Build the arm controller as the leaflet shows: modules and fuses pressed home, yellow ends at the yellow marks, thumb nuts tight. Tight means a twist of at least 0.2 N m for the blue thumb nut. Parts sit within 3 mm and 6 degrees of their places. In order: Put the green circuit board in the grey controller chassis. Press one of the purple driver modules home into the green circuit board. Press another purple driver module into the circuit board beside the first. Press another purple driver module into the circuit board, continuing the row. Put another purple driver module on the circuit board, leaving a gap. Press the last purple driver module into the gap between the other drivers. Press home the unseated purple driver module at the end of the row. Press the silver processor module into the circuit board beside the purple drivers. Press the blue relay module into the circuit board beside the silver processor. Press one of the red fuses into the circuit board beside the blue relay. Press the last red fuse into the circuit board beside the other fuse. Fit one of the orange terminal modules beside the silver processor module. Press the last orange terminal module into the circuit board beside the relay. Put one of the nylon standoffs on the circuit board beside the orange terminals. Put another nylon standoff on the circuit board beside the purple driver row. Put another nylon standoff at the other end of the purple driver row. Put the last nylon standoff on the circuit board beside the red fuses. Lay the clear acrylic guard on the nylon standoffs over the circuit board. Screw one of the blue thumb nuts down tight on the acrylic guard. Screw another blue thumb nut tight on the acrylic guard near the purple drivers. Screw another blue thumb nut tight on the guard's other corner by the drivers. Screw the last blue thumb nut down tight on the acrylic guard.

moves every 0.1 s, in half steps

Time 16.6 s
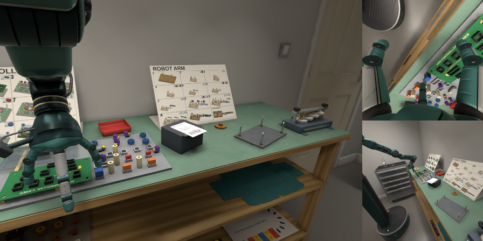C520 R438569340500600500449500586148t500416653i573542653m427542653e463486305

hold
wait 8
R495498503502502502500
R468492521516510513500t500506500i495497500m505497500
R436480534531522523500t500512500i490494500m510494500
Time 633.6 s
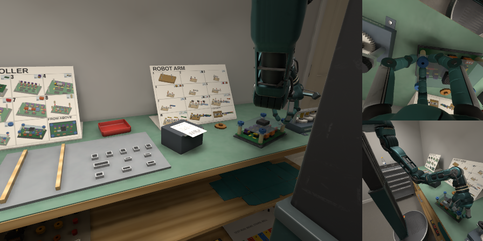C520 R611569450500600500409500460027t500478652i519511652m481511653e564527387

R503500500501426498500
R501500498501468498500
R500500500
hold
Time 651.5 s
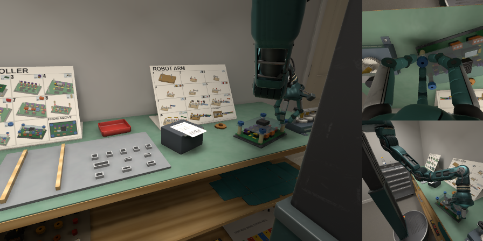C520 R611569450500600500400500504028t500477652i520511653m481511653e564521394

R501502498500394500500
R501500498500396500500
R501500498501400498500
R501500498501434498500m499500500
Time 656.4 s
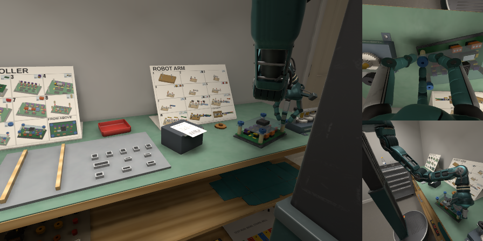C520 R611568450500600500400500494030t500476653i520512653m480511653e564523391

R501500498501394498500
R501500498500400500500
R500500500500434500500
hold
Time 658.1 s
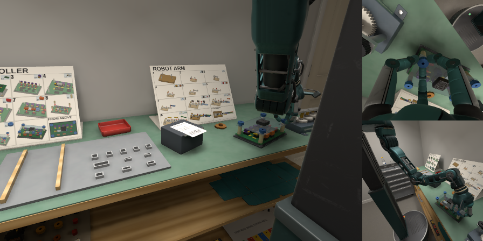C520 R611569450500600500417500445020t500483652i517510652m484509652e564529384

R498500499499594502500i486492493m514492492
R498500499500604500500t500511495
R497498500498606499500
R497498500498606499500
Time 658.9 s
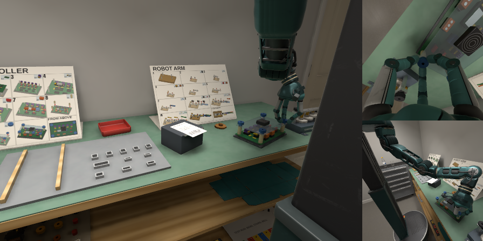C520 R611569449501600500434500575020t500483652i517510652m484509652e569507403

R499498502499516502500
R497498500500502500500
hold
hold
R499498502500498500500t500507497i491495496m509495496
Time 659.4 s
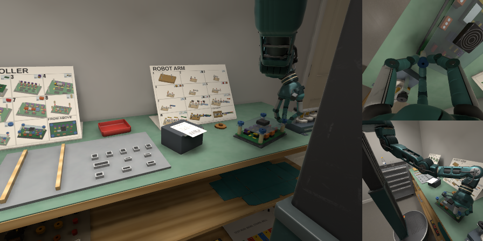C520 R611569449501600500436501577020t500483652i516510652m484509652e570504404

R499498502500496500500t500502499i498499499m502499499
R497498500500494500500t500499500i501500500m499500500
R497500500500488500500t500499500i501501500m499501500
R499500502502456501500t500498500i502501500m499501500
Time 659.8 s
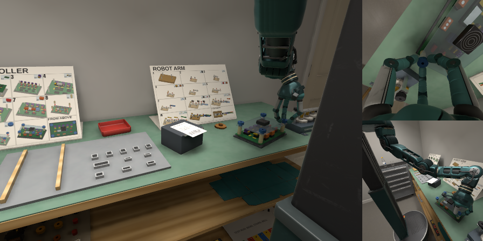C520 R611569450501600500432501573024t500480653i518510652m483510653e569506404

R499500502502420501500t500498500i502501500m498501500
R498500499500400500500t500499499
R500500497498396499500
R501500498501396498500
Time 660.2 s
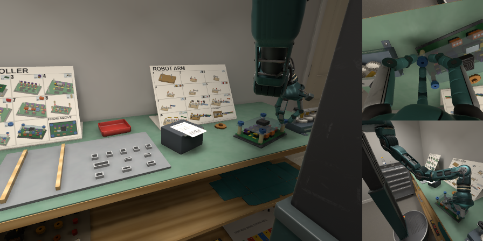C520 R611568450500600500401500514028t500478652i520511652m481511653e564520394

R501502498501394498500
R501502498500394500500t500499500
R501500498500400500500m499500500
R503498500501434498500
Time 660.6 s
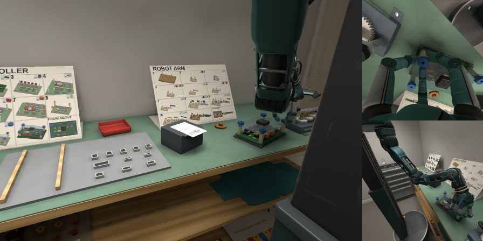C520 R611568450500600500420500440028t500478652i520511652m481511653e564528385

hold
R500500500502496501500
hold
hold
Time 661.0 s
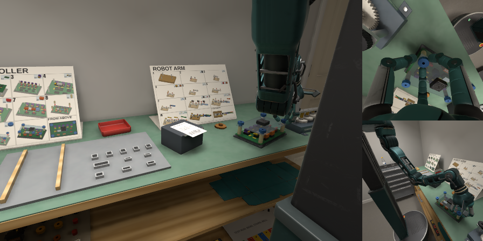C520 R611568450500600501427501432029t500477652i520511652m480511653e565529383

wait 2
R498502499
hold
R498502499
hold
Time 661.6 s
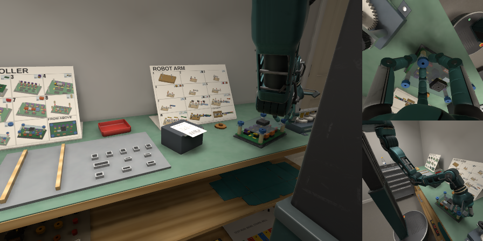C520 R611569450500600501427501432029t500477652i520511652m480511653e564529383

hold
hold
R500500500497502500500t500504500i496498500m505497500
R500500500497504500500
R500500500500504500500i496498500m505497500
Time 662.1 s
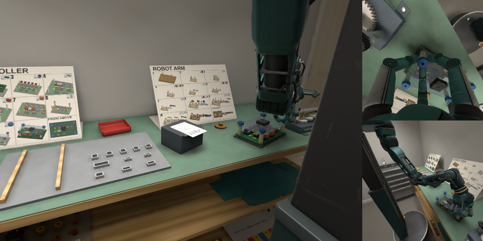C520 R611569450500600500426500433023t500480652i518510653m483510653e564529384

R500500500502504501500i499500500m501500500
R500500500500506500500t500503499i494497497m506497497
R500500500500512500500t500507497i489494494m511494494
R500500500500546500500t500510495i485492492m515491491
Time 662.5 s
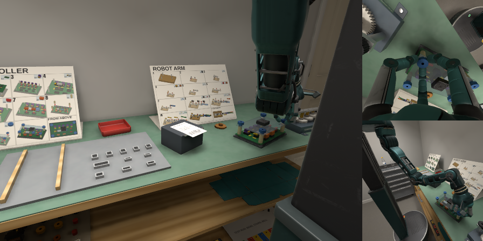C520 R611569450500600500420500440021t500481652i516509652m484509652e564529384

R500500500500584500500m514492492
R500498500498602499500i487493494
R500498500498604499500
R500498500500604500500
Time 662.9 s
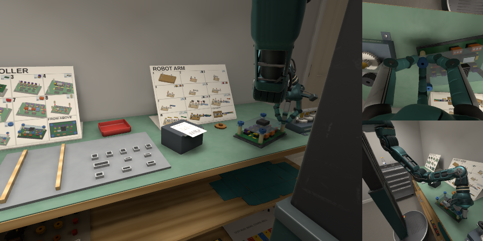C520 R611569450500600500401500511020t500481652i516509652m485509652e564523392

R500498500500604500500
R500498500498600499500
R500498500498594499500
R498498499500562500500
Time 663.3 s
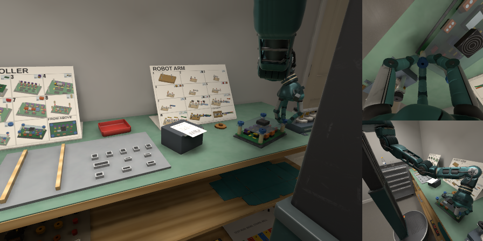C520 R611569450500600500432500573020t500481651i516509652m485509652e569508403

R498498499500526500500
hold
hold
hold
hold
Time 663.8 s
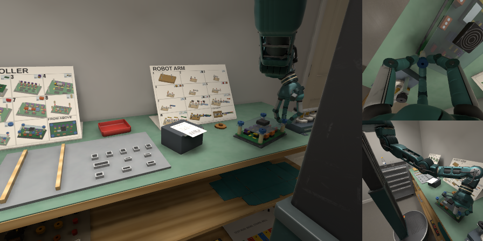C520 R611569450500600500436500577020t500481651i516509652m485509652e570504405

Rm513492493
R498498499500498500500t500504498i494496497m506496497
R498498499500496500500t500499500i500500501m500500501
R498498499500494500500i501501500m499500500
